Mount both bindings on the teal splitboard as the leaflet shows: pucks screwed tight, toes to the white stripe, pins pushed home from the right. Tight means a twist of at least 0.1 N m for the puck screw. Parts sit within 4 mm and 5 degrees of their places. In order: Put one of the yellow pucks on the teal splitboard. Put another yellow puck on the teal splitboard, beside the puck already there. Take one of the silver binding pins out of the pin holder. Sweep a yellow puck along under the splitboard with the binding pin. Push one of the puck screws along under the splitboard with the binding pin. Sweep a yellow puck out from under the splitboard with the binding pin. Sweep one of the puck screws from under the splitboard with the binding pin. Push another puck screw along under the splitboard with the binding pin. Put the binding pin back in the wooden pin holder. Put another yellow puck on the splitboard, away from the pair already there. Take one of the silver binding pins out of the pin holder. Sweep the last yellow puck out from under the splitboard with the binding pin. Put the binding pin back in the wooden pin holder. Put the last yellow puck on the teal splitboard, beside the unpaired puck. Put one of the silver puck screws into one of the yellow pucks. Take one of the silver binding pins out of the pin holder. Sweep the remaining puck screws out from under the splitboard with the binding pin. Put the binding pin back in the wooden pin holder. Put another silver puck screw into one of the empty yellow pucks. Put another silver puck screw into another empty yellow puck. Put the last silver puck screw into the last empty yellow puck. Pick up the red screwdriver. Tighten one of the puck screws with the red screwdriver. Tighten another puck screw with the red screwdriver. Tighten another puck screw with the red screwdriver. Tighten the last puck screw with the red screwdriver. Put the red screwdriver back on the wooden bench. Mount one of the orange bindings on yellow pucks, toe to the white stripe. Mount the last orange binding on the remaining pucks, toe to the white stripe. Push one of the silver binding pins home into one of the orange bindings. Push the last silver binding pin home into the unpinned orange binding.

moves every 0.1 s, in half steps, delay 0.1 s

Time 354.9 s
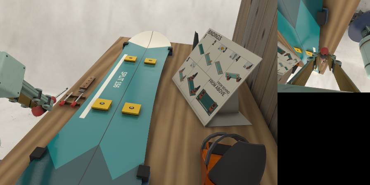C527 R432596420524571566403521513032e377432408

R527482522492450460500
R527480522492450460500
R526480524492450460500
R526480524494450461500
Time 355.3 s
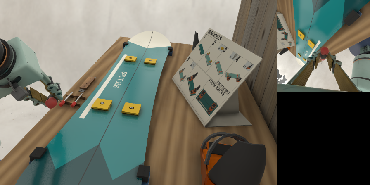C527 R438592424518570569416547474032e382432412

R529482523494450463500
R529482523494450461500
R526480524496450461500
R527480522496450461500
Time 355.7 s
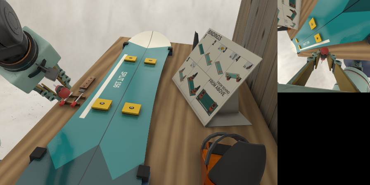C527 R444588429511570570448564444032e386432417

R527482522498450461500
R527482522498450461500
R527482522500450462500
R526480524500450462500
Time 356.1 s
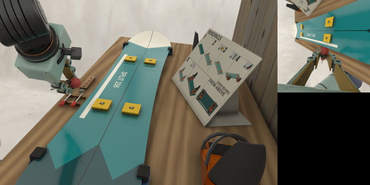C527 R450584434504570571493571430032e390432422

R527480522500450462500
R527480522500450460500
R527482522502448460500
R526482524504448462500
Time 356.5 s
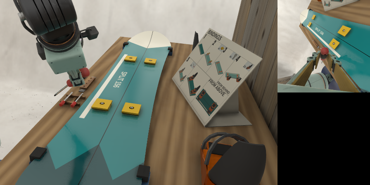C527 R456580439497571570539565435032e394432427

R529482523504450464500
R529480523504450462500
R527480522506448462500
R526480524506448462500
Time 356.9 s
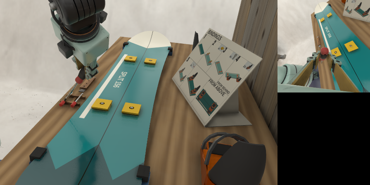C527 R462575445489572568581547464032e400433433

R528482525508450463500
R526480524508450463500
R527482522508448465500
R527482522510448465500
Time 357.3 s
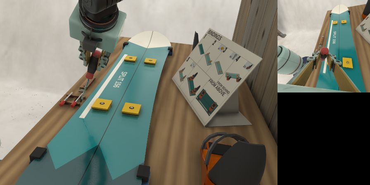C527 R467572449483573566596526496032e403433436

R527482522509450467500
R520486515508464475500
R513492510504480485500
R506498503503492492500
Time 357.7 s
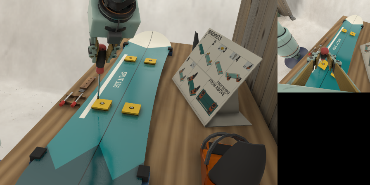C527 R473568454477574563595503531032e407434441

hold
hold
hold
R500498500
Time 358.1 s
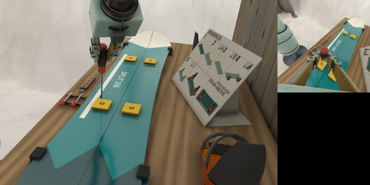C527 R473568454477574563594500535032e407434441

hold
hold
hold
R500512500
R500522502500500498500
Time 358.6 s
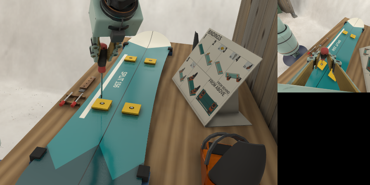C527 R473567454477574563594500535032e407434441

R502522502
R500516500
R500512500
R500510500
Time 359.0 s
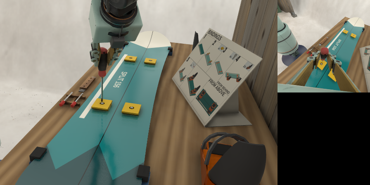C527 R473572454477574563594499535032e408436440

R500506500
R500506500
hold
hold
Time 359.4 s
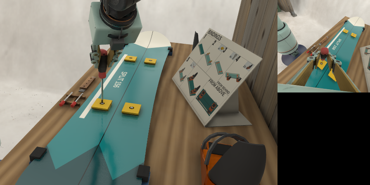C527 R473573454478574563594499535032e409436440

hold
R498504500490500496500
R500504500483500493500
R500502502475500490500
